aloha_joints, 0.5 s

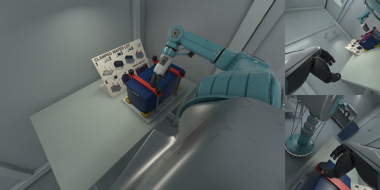R joints -26 68 37 97 109 -94 -86, 293 -479 992, 0 0 -100, 12 99 0, 48, tips 14 15 125, 21 78 125, 4 78 125. L joints -27 23 44 132 108 -72 -56, 297 289 1036, 40 -51 -76, -52 56 -64, 40, tips 15 -20 124, 22 -74 125, 4 -74 125. Torso joints 362. Base. Head -54 49. Camera 97 -63 1416, 39 -53 -75, -81 -59 0
[-0.474, 0.403, 0.770, 2.309, 1.883, -1.252, -0.981, 0.41, 0.015, -0.020, 0.124, 0.022, -0.074, 0.125, 0.004, -0.074, 0.125, -0.451, 1.193, 0.638, 1.689, 1.908, -1.643, -1.496, 0.50, 0.014, 0.015, 0.125, 0.021, 0.078, 0.125, 0.004, 0.078, 0.125, 0.362, 0.000, 0.000, 0.000, -0.936, 0.848]

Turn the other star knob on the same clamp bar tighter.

[-0.474, 0.403, 0.770, 2.309, 1.883, -1.252, -0.981, 0.42, 0.015, -0.019, 0.124, 0.021, -0.074, 0.125, 0.004, -0.075, 0.125, -0.518, 1.033, 0.740, 1.782, 1.769, -1.506, -1.236, 0.50, 0.014, 0.016, 0.124, 0.021, 0.078, 0.125, 0.004, 0.078, 0.125, 0.362, 0.000, 0.000, 0.000, -0.936, 0.848]
